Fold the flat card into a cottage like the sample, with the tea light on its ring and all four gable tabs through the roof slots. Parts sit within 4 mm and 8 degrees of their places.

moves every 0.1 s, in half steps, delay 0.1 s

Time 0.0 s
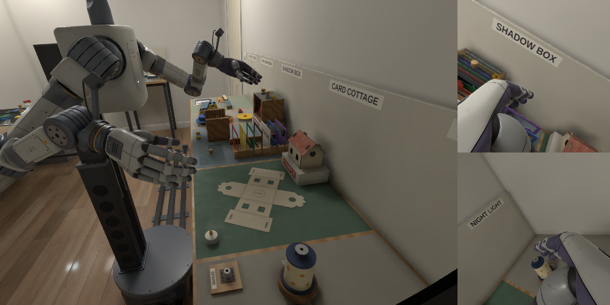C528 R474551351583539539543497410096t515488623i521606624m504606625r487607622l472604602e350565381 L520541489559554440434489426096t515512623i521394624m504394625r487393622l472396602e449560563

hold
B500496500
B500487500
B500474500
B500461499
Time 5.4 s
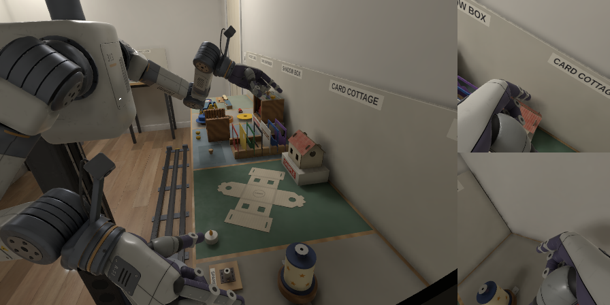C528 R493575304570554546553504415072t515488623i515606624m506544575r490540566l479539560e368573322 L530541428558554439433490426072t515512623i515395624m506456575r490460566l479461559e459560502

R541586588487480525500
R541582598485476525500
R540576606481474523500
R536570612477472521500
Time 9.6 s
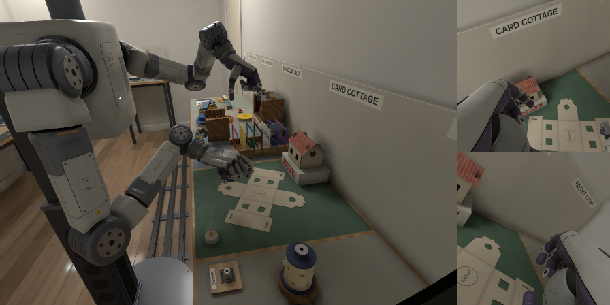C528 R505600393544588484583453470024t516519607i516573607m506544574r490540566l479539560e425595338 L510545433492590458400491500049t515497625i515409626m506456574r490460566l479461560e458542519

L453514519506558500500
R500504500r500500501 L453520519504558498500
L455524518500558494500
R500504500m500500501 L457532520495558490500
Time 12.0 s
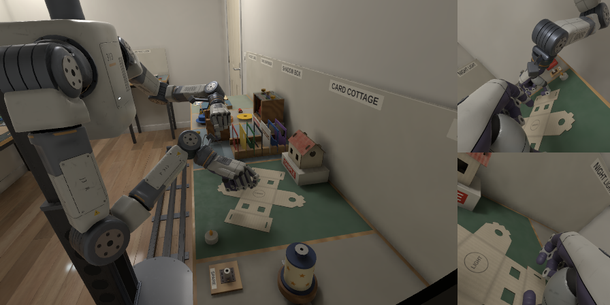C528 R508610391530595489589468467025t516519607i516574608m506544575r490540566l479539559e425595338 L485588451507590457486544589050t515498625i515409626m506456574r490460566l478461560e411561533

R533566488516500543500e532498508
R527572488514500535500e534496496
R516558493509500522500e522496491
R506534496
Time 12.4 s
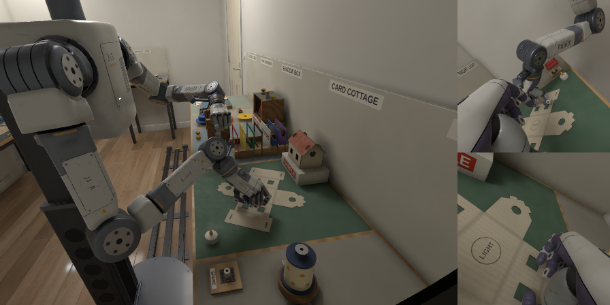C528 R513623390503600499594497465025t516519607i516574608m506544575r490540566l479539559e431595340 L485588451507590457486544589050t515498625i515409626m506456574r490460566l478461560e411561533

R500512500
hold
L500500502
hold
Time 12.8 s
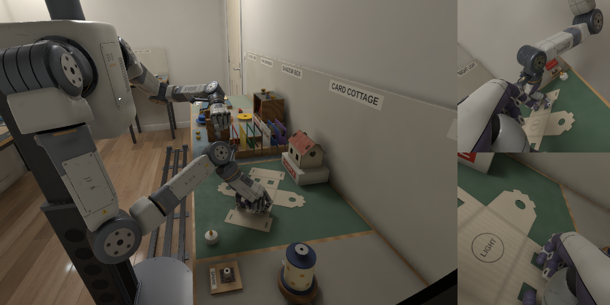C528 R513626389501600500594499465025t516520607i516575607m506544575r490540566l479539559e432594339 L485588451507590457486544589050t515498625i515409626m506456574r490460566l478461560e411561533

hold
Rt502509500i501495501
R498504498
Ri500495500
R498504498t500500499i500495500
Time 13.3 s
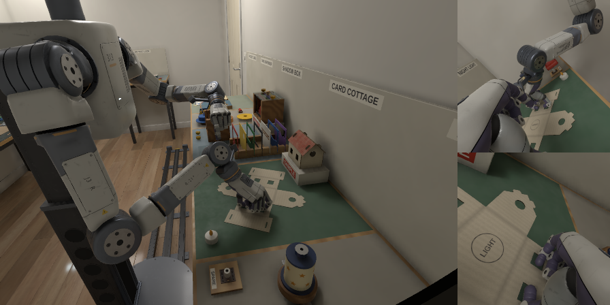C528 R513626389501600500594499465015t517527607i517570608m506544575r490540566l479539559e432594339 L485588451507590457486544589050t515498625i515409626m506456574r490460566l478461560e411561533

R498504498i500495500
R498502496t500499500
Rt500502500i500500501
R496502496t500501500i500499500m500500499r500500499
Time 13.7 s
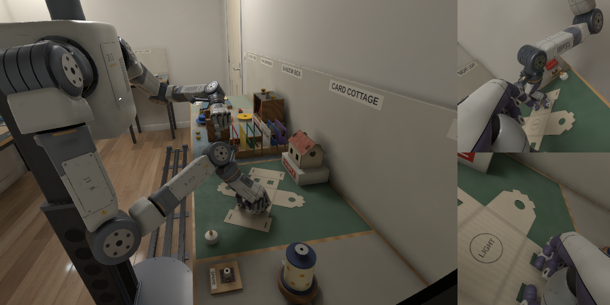C528 R513626389501600500594499465014t517526606i517566608m506544575r490540566l479539559e432594339 L485588451507590457486544589050t515498625i515409626m506456574r490460566l478461560e411561533

R498502496500492500500t500503499i501497499m500500497r500500497l500500498
R498500496500482500500t500505498i501494498
R496500492500474500500m500500497r500500497l501500497
R493500488500470500500t500506498i501493498m500500497r500500497
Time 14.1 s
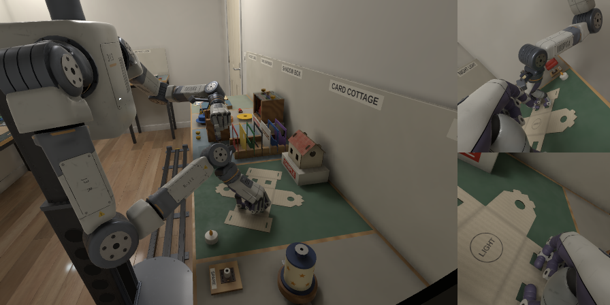C528 R513626388501600500596499473014t518526606i518567608m506544572r490540564l479539557e432594336 L485588452507590457486544589050t515498625i515409626m506456574r490460566l478461560e411561533

R493500484500466500500m500500497r500500497l501501498
R493500484500464500500m500500497r500500497l501501498
R493500486500464500500m500500497r500500497l500500498
R495500490500466500500m500500497l500500498e507476444
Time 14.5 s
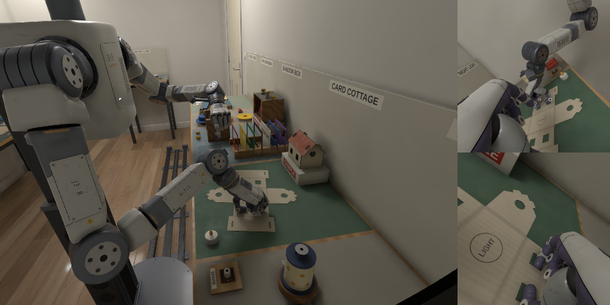C528 R512626386501600500600499496014t518526607i518567608m506544568r491540560l479540554e431591326 L485588451507590457486544589050t515498625i515409626m506456574r490460566l478461560e411561533

R496500492500472500500m500500497r500501497l500500498
R496500494500478500500
R496500498502486500500i501493497m500501497l500501499
Rr499501499l500501499
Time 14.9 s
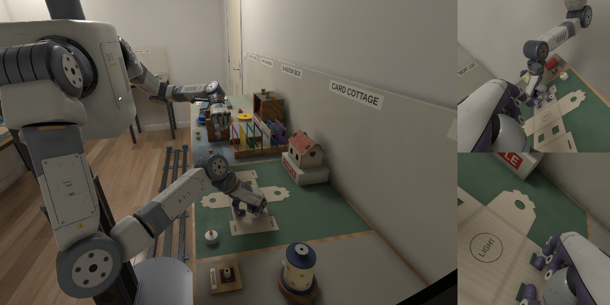C528 R511626384501600500599499514014t518526607i518566608m506544565r491541557l479540552e432587317 L485588451507590457486544589050t515498625i515409626m506456574r490460566l478461560e411561533

R500500500
hold
Rr500501499l500501499
Rt500503499i500496499l500501500
R500498500t501500500i500499500r500499500l500500501
R500496500t500498500i500502500r500499501l500499501
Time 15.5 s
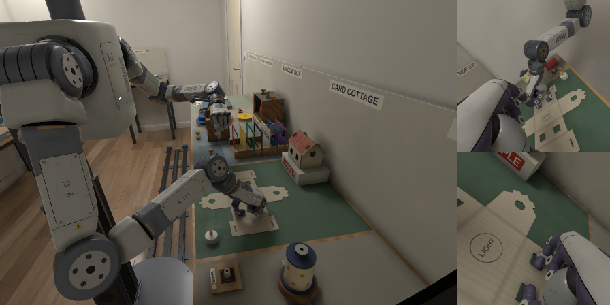C528 R511626384501600501599499515014t518526607i518566608m506545563r490542556l478542551e432587316 L485588451507590457486544589050t515498625i515409626m506456574r490460566l478461560e411561533

R500494500t499495500i500505500
R484484507500500498500t498492500i499510500m500499503r500500502l500500501 L513512483
R457468516m500499507r500498503l500500503 L538534456502502500500
R425468528500500496500m500498507r500499505l501499503 L554554433510502501500
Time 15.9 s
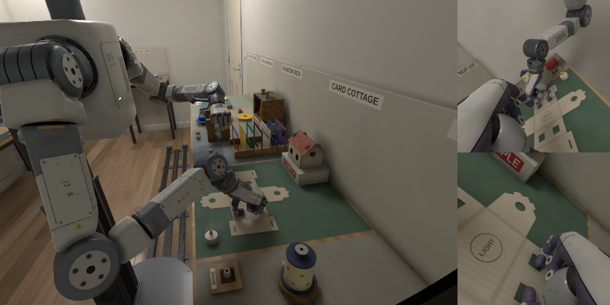C528 R510624384502600501599498515022t517521607i517572608m506545563r490541557l478541552e432587316 L486588451507590457486544589050t515498625i515409626m506456574r490460566l478461560e412562532

R406478535500500496500i500501499m500500506l501497504 L558560429522502503500
R394492540500500496500m500500505l501498503 L551556437532500504500
R392498542502502496500r500500502l501499503e431510514 L539548450538500504500
R394506542502502496500r500500502e429506514 L532546458540500504500
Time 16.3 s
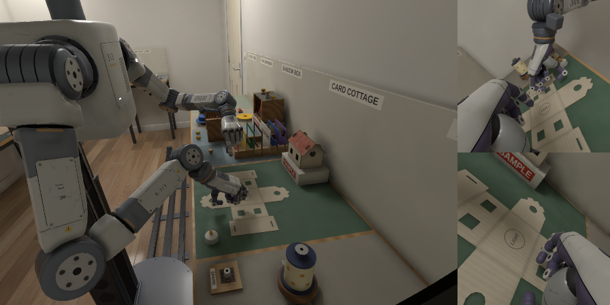C528 R493619391504600501599496515027t516518607i517576608m506543572r490540562l479538557e422589318 L497599438504595468486532594050t515498625i515409626m506456574r490460566l478461560e427569521

R404518539500502496500r500500502e431504514 L528546462540500504500
R428524530500500496500r500500502l500501501 L524552465540500504500
R463524516 L518562467542500504500
R492518504l500501501 L511560475534500504500
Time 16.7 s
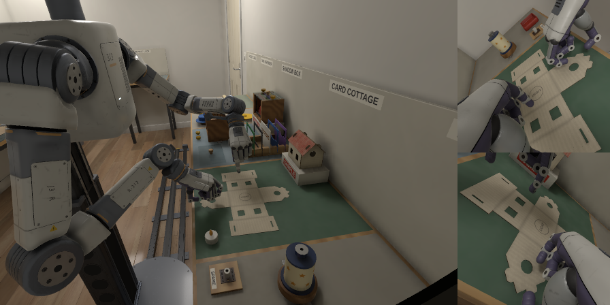C528 R474622398508600501599492514027t516518607i517576607m506543574r490540565l479538559e408590320 L503609432501600495486505599050t515498625i515409626m506456574r490460566l478461560e442569512

Rl500500501 L505544486
L502530498
L498524506
L496522508
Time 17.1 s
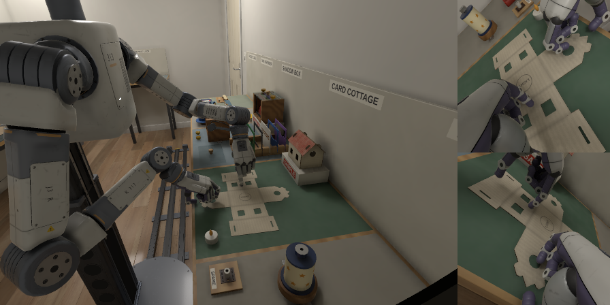C528 R473624399508600502599492514027t516518607i517576607m506543574r490540566l479539560e407590320 L504619429498599511486489598050t515498625i515409626m506456574r490460566l478461560e447570505

L496524508
L498526508i500502500
L498526508
hold
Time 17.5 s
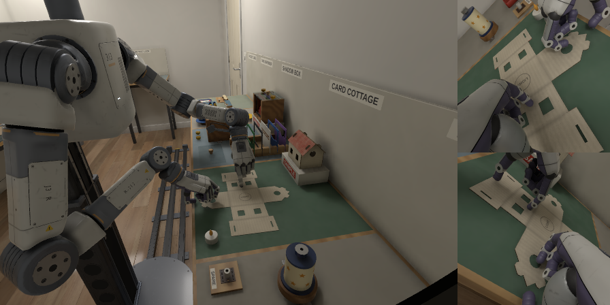C528 R473624399508600502599492514027t516518607i517576607m506543574r490540566l479539560e407589320 L504620429500600508486492599051t515498625i515408625m506456574r490460566l478461560e445571506

hold
Li500503501
hold
Li500504501
R504502502
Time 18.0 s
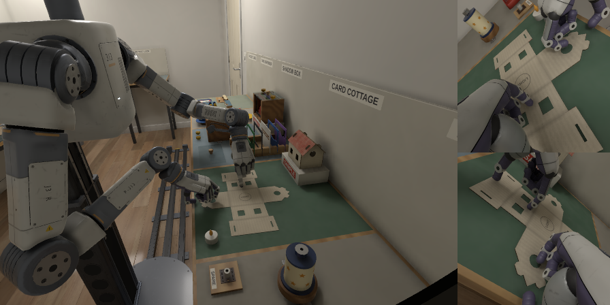C528 R473624399508600501599492514027t516518607i517576607m506543574r490540566l479539560e407589320 L504620429500600506486494599051t515498625i515407625m506456574r490460566l478461560e445571506

R506502502 Li500505501
hold
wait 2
R508504504500502500500 Li501505501
R512508505500504500500 Li501506501
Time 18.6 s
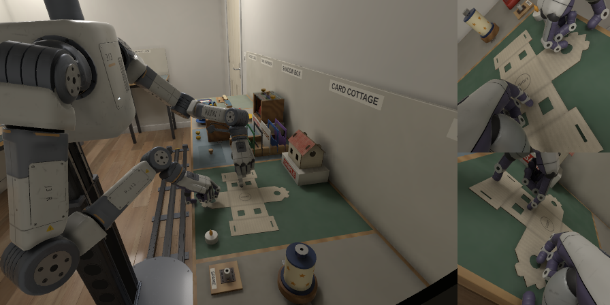C528 R473624399508600501599492514027t516518607i517576607m506543574r490540566l479539560e407590321 L504620429500600506486494599051t515498625i515408625m506456574r490460566l478461560e445571506

R514508505
R512504503
R512502501
R514502501 Li500507500
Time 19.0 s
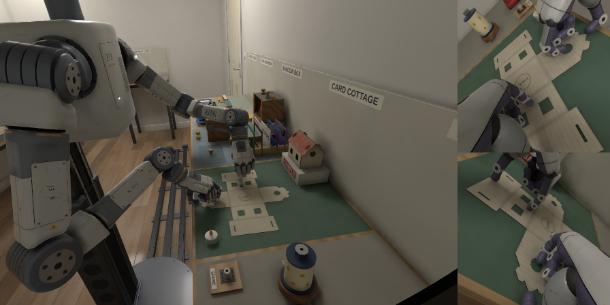C528 R475625400508600501599492512027t516518607i517576607m506543574r490540566l479539560e408590322 L504620429500600506486494599051t515498625i515408625m506456574r490460566l478461560e445571506

hold
R510502499500502500500t500501499
Li501507501
Rt500502499
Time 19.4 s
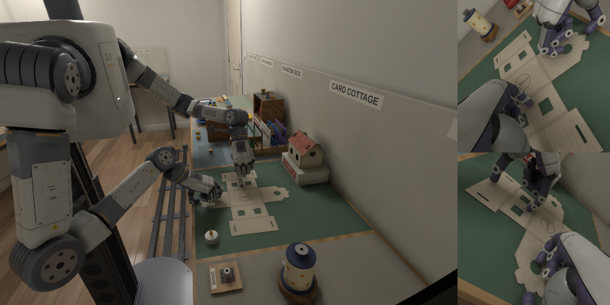C528 R476625400508600501599492512028t516517607i517576607m506543574r490540566l479539560e409591323 L504620429500600506486494599051t515498625i514408625m506456574r490460566l478461560e445571506

R508502502
R508498502
R508492502 Li502508502
R510480501t500503499
R512466501
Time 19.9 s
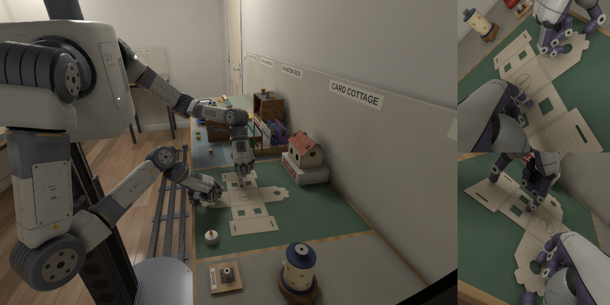C528 R476624400508600501599492512028t516517607i517576607m506543574r490540566l479539560e409591323 L504620429500600506486494599050t515498625i515408625m506456574r490460566l478461560e445571506

R516456501
R522448503
R530448502t500503498e535508516
R536450504
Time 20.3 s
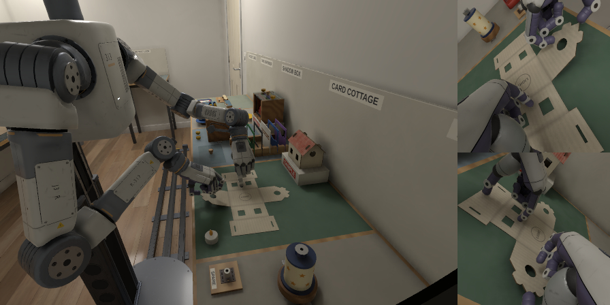C528 R477615400508600502599492512027t516517607i517576607m506543574r490540566l479539560e411592325 L504620429500600506486494599050t515498625i515408626m506456574r490460566l478461560e445571506

R540456504
R544462506
R528472502500500498500 Li502508501
R492486498500500494500
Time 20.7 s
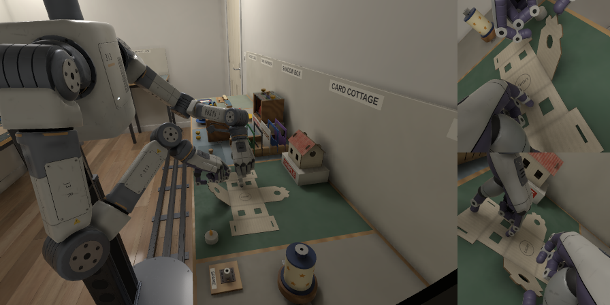C528 R483607401508600502599492512026t516519606i517576607m506543574r490540566l479539560e418593329 L504620429500600506486494599050t515498625i515408626m506456574r490460566l478461560e445571506

R460512496501500488500
R442544493503500482500t500498501
R448572495503500482500e433474442 Li500508500
R470584498501500482500e455476454
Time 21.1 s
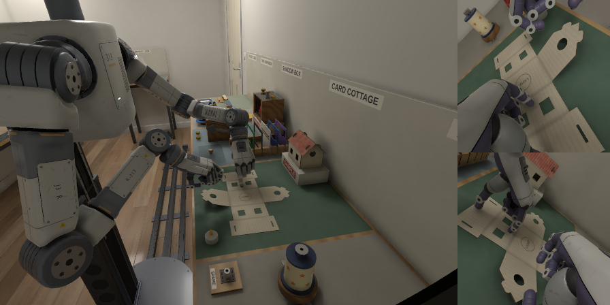C528 R476611400517599503598483511025t516519606i517576607m506543574r490540566l479539560e411592325 L504620429500600506486494599050t515498625i515408626m506456574r490460566l478461560e445571506

R494566500501500488500
R502536502 L498524508
Li501508501
R502502500500500500500
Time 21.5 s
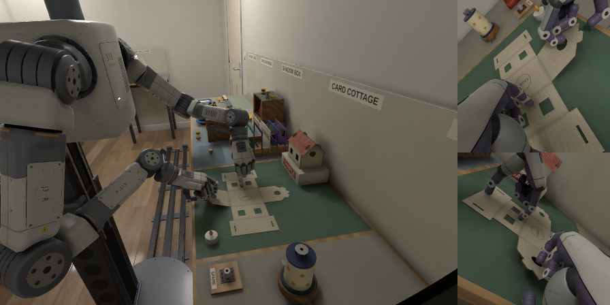C528 R474621400524597503596476511026t516518606i517576607m506543574r490540566l479539560e405588319 L504620429500600506486494599050t515498625i515409625m506456574r490460566l478461560e445571506

hold
R508498502 Li501508502
R530494504
R554486505
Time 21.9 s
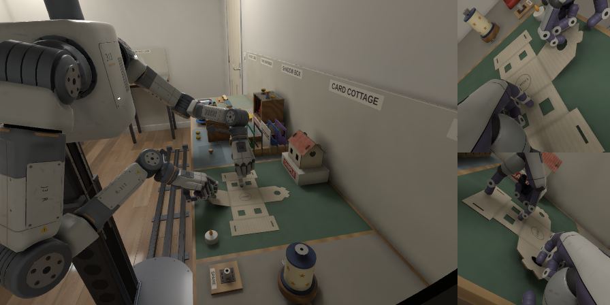C528 R474621399524597503596476511026t516518606i517576607m506543574r490540566l479539560e405588319 L504620429500600506486494599050t515498625i515409625m506456574r490460566l478461560e445571506

R562462505498498506500
R560436505499498512500
R567428508499498516500e580520544
R579438510497500518500e595516553
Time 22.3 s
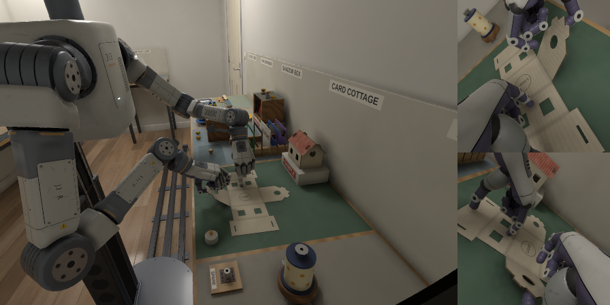C528 R485612401519598503597480512026t516518606i517576607m506543574r490540566l479539560e414591323 L504620429500600506486494599050t515498625i515409626m506456574r490460566l478461560e445571506

R595458513497500518500e601510557 Li501507500
R603478514497500518500e597500555
R605504512499500514500e584494543
R605524512499500510500
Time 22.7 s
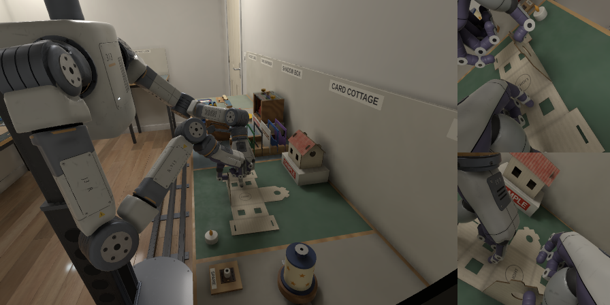C528 R503605403507600501599493513027t516518606i517576607m506543574r490540566l479539560e432593334 L504620429500600506486494599050t515498625i515409625m506456574r490460566l478461560e445571506

R593546511500500508500
R579558510500500506500
R558562507
R540558506
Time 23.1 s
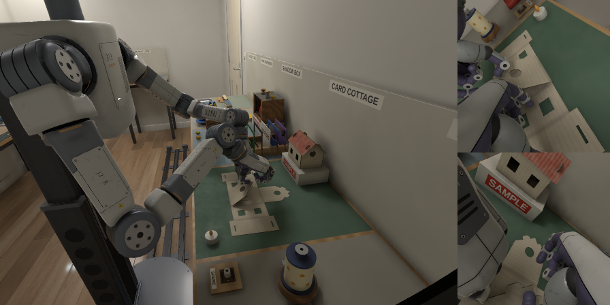C528 R519613405502600501599498513026t516518606i517576607m506543574r490540566l479539560e444592340 L504620429500600506486494599050t515498625i515409625m506456574r490460566l478461560e445571506

R524550503500500500500
R514538501
R506522502
hold
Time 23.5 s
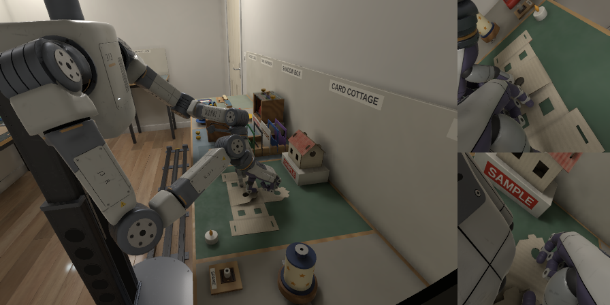C528 R524622405502600501599498513026t516518606i517576607m506543574r490540566l479539560e445591341 L504620429500600506486494599050t515498625i515409625m506456574r490460566l478461560e445571506

hold
Li501507501
hold
hold
hold
Rt501499501
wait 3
Li501507502
hold
hold
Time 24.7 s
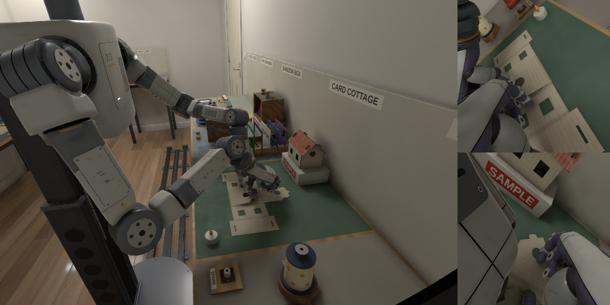C528 R524622406502600501599498513026t516518606i517576607m506543574r490540566l479539560e444591341 L504620429500600506486494599050t515498625i515409626m506456574r490460566l478461560e445571506

Rt502498501
Li501507500
hold
hold
R502506500
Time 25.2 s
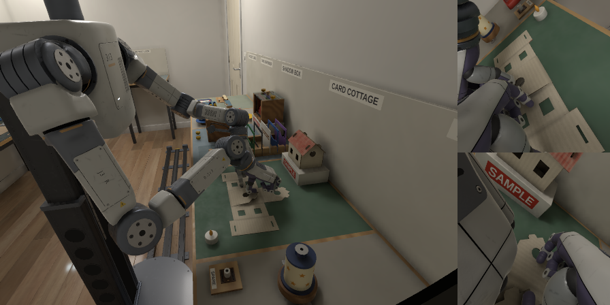C528 R524622406502600501599498513027t516518607i517576607m506543574r490540566l479539560e445591341 L504620429500600506486494599050t515498625i515409625m506456574r490460566l478461560e445571506

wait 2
R502502500
R496486500
R486464499t500499500
R470442498500500498500t499501499
R452432495500500496500e487502485
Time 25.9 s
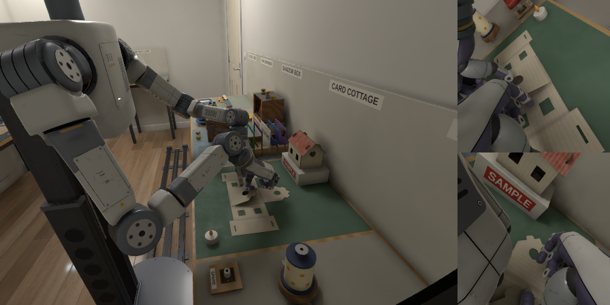C528 R522617405502600501599498513028t517517607i517576607m506543574r490540566l479539560e444592341 L504620429500600506486494599050t515498625i515409625m506456574r490460566l478461560e445571506

R429436492500500494500e473504477 Li501506500
R415450489
R401470489500500504500
R401488491499500512500
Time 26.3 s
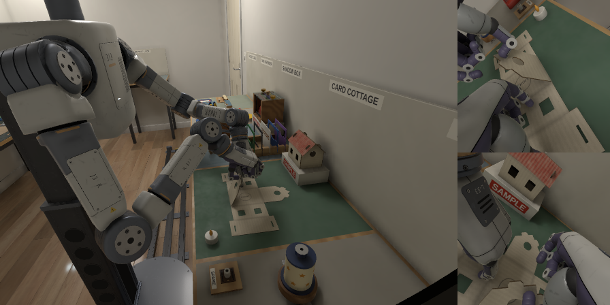C528 R507605403505600501599494513027t517518606i517576607m506543574r490540566l479539560e439592337 L504620429500600506486494599050t515498625i515409625m506456574r490460566l478461560e445571506

R418500494 Li501507501
R444502495 Li501507502
R470502498
R486502499
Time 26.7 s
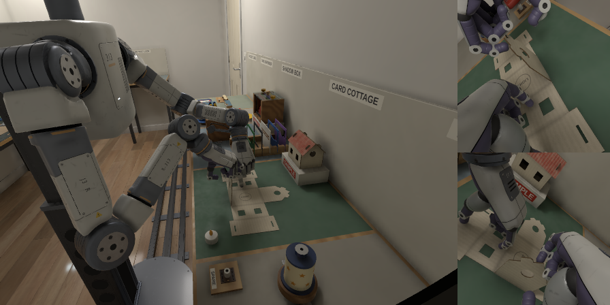C528 R492604402501600501599499513027t517518606i517576607m506543574r490540566l479539560e430594335 L504620429500600506486494599050t515498625i515409625m506456574r490460566l478461560e445571506

hold
R500502500
hold
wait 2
R502502502
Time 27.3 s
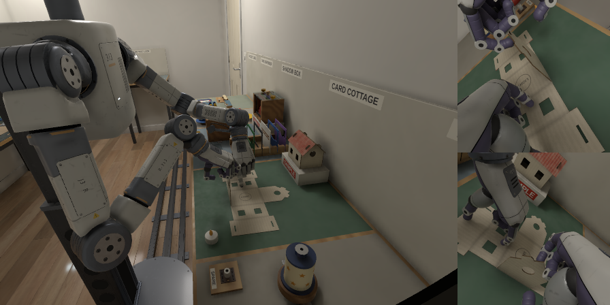C528 R490604402500600501599499513027t517518606i517576607m506543574r490540566l479539560e428594334 L504620429500600506486494599050t515498625i515409626m506456574r490460566l478461560e445571506

R500502502
hold
R502502500 Li500507500
hold
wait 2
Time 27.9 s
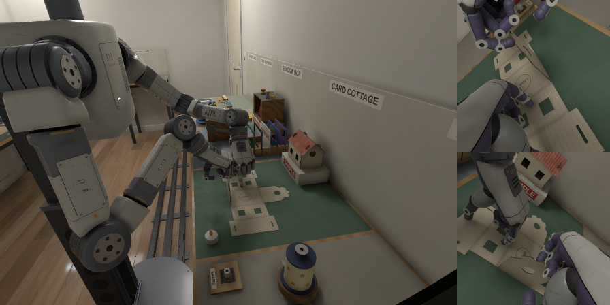C528 R489604402500600501599499513027t517518606i517576607m506543574r490540566l479539560e428594334 L504620429500600506486494599050t515498625i515409625m506456574r490460566l478461560e445571506

hold
R510496501
R520486501 Li501507501
R544470504
R568460506500500498500e566494526 Li501507502
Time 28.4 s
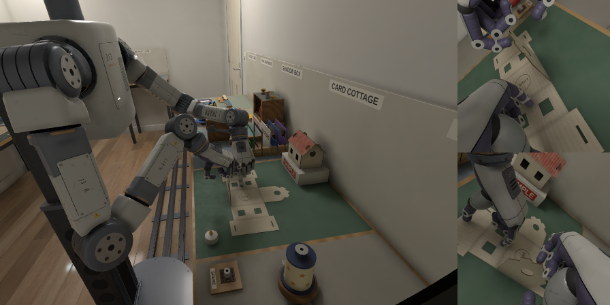C528 R491603402500600501599499513027t517518606i517576607m506543574r490540566l479539560e429594335 L504620429500600506486494599050t515498625i515409625m506456574r490460566l478461560e445571506

R593468509500500496500e576488526
R607486512500500494500e569486522
R615502512502500494500e561484521
R613514512e555484519
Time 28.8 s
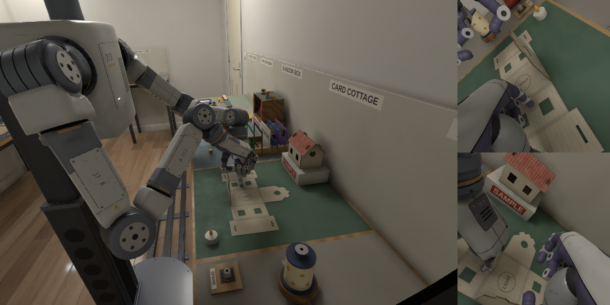C528 R504597403502600501599498513027t517518606i517576607m506543574r490540566l479539560e442592340 L504620429500600506486494599050t515498625i515409626m506456574r490460566l478461560e445571506

R607536512500500500500e553482515
R601556513498500506500e560474503 Li501506500
R595574511499500510500e558472503
R589582509499500514500e558468505
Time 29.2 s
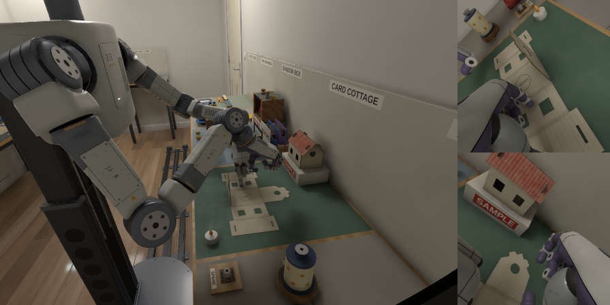C528 R527603406502600501599498513027t517518606i517576607m506543574r490540566l479539560e454588343 L504620429500600506486494599050t515498625i515409626m506456574r490460566l478461560e445571506

R575590510499500514500e550472507
R563590509499502512500e539478514
R536570504
R514544501
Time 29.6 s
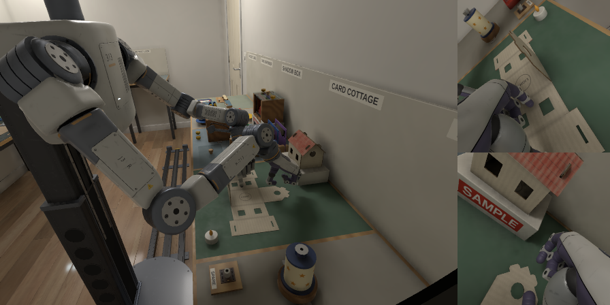C528 R542619408493600499599507512027t517518606i517576607m506543574r490540566l479539560e464582345 L504620429500600506486494599050t515498625i515409625m506456574r490460566l478461560e445571506

hold
R500510500
hold
hold
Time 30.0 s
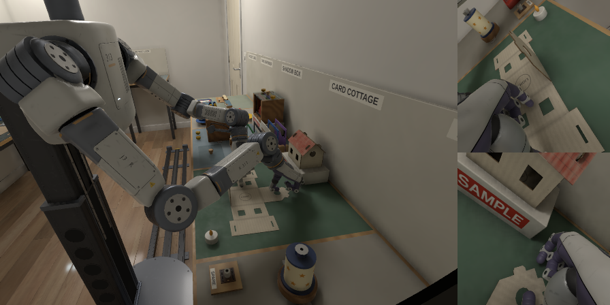C528 R543624408492600499599508512027t516518606i517576607m506543574r490540566l479539560e464582346 L504620429500600506486494599050t515498625i515409625m506456574r490460566l478461560e445571506

hold
hold
Li501507501
hold
R502504500
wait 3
R502506502
R498510500
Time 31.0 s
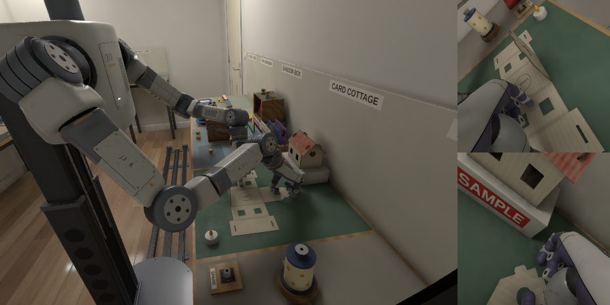C528 R543624408492600499599508512027t516518606i517576607m506543574r490540566l479539560e464583346 L504620429500600506486494599050t515498625i515409625m506456574r490460566l478461560e445571506

R496510500
R494506498
R490504499 Li501507502
R488504499i499500500
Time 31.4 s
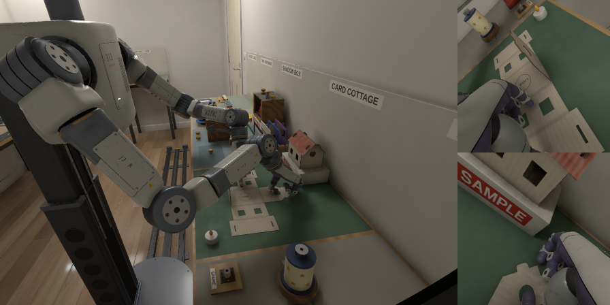C528 R542625408493600499599507512027t516518606i517576607m506543574r490540566l479539560e463583346 L504620429500600506486494599050t515498625i515409625m506456574r490460566l478461560e445571506

R492504500
R498504500
Ri500497500 Li501507500
Ri500496500
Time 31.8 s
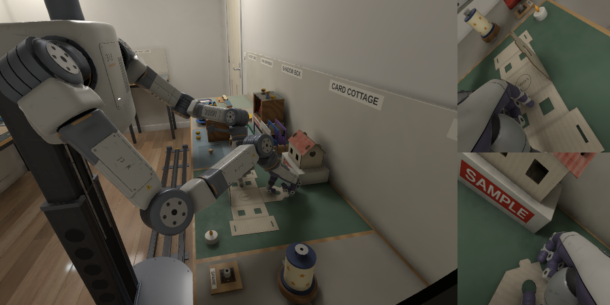C528 R540625408493600499599507512028t516518606i516579607m506543574r490540566l479539560e462584345 L504620429500600506486494599050t515498625i515409626m506456574r490460566l478461560e445571506

Ri500495500
R500504500
R500498500i500495500
R498490498i501494500
R496476498
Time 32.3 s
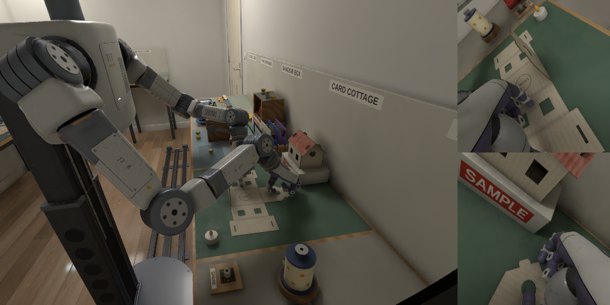C528 R540625408493600499599507512028t517518606i516578608m506543574r490540566l479539560e462584345 L504620429500600506486494599050t515498625i515409625m506456574r490460566l478461560e445571506

R492464498i501493498
R488456499 Li500506500
R482454499i501492497
R476454497i501491497
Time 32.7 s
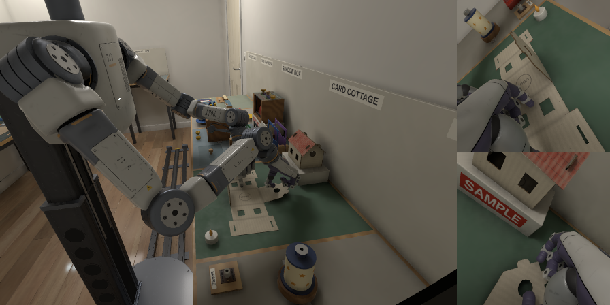C528 R539618407493600499599507512028t516518606i516578609m506543574r490540566l479539560e463583344 L504620429500600506486494599050t515498625i516409625m506456574r490460566l478461560e445571506

R470458498
R464464496 Li500506501
R468472498500498504500
R498482502500498508500i500494500 Li500506502
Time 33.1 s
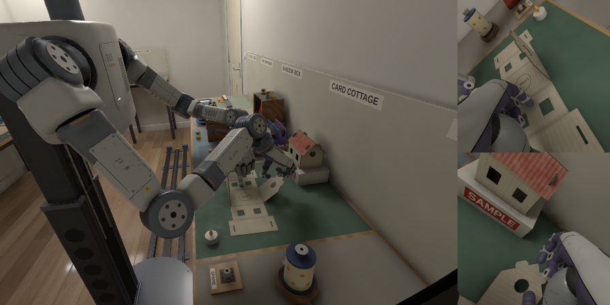C528 R534608406494600500599506512026t516518606i516575606m506543574r490540566l479539560e462583343 L504620429500600506486494599050t515498625i515409625m506456574r490460566l478461560e445571506

R534498506499500512500
R563528511497500516500i500498501e546470528
R567560510497500520500i499504501e553462519
R546580505499500518500i499506501e537472512
